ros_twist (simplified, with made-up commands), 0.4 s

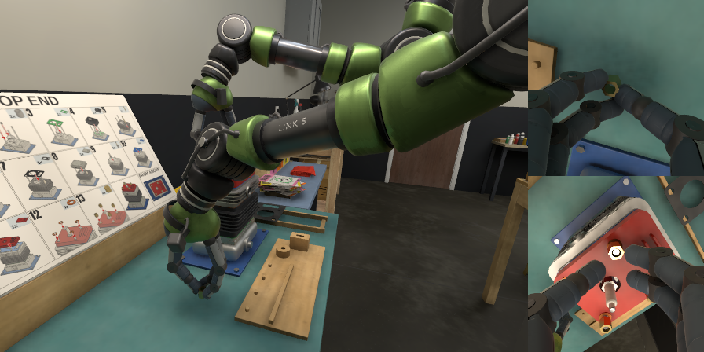R 579 -73 238, -1 -13 -99, -47 -88 12, 16, tips 0 -17 146, 12 16 147, -12 16 147. L 491 130 42, -13 2 -99, 96 25 -12, 0, tips 0 7 144, 12 -15 147, -12 0 143. Base. Camera 252 468 354, 35 -90 -27, -93 -37 4

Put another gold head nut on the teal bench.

right_twist: {linear: {x: 0.000, y: -0.003, z: -0.009}, angular: {x: 0.00, y: 0.00, z: 0.00}}
right_gripper: {position: 0.016}
right_thumb: {thumb_x: 0.000, thumb_y: 0.000, thumb_z: 0.000}
right_index: {index_x: 0.000, index_y: 0.000, index_z: 0.000}
right_middle: {middle_x: 0.000, middle_y: 0.000, middle_z: 0.000}
left_twist: {linear: {x: 0.001, y: 0.000, z: -0.009}, angular: {x: 0.00, y: 0.00, z: 0.00}}
left_gripper: {position: 0.000}
left_thumb: {thumb_x: 0.000, thumb_y: 0.000, thumb_z: 0.000}
left_index: {index_x: 0.000, index_y: 0.000, index_z: 0.000}
left_middle: {middle_x: 0.000, middle_y: 0.000, middle_z: 0.000}
cmd_vel: {linear: {x: 0.000, y: 0.000}, angular: {z: 0.000}}
